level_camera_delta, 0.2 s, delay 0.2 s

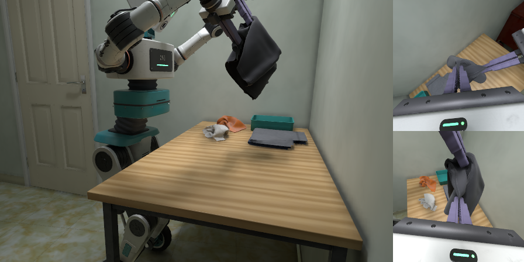R 151 -121 1048, 57 61 55, 70 -1 -71, 4. L 213 -200 1115, 44 81 -40, -76 10 -65, 7. Base. Camera 1120, 0 22 98, 100 -2 0

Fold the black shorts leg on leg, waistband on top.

R474460460491485508502 L477491480489495502498 B500500500
